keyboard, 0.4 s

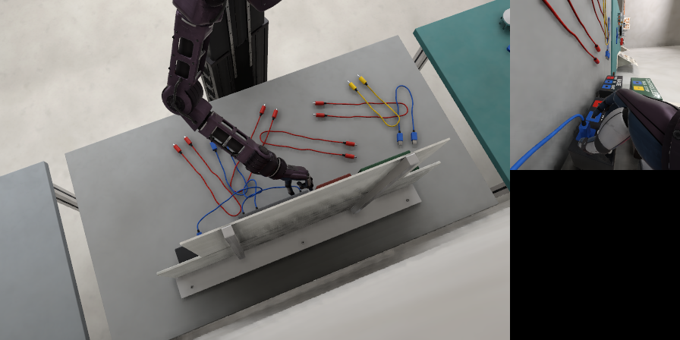R 125 1150 293, 30 71 -63, 91 -2 42, 28, tips 13 12 105, 13 67 105, 5 36 62, -9 34 54, -18 34 49. Base. Camera 2058, -2 95 30, 100 2 0

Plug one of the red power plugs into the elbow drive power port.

> d20 r49 w66 q10 x1 little 0 -1 1
